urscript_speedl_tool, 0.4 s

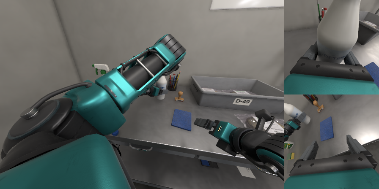R 261 309 260, 1 61 79, 85 41 -33, 94. L 139 328 629, 72 32 61, 65 0 -76, 75. Camera 416, 0 51 86, 100 0 0

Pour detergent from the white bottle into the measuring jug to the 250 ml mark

speedl(in_tool([0.000, 0.000, 0.000, 0.00, 0.00, 0.00]), a=5) # right
rq_move(0) # right
speedl(in_tool([0.085, -0.218, -0.017, 0.29, -0.01, -0.14]), a=5) # left
rq_move(77) # left
